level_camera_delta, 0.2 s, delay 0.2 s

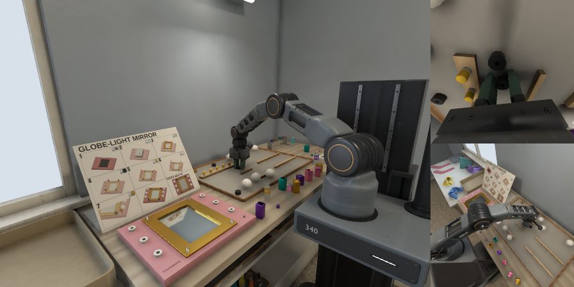R 117 432 1145, 0 100 0, 86 0 -51, 24. Base. Camera 450, -1 25 97, 100 3 0

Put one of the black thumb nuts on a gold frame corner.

R500434498499499500494 B500500500
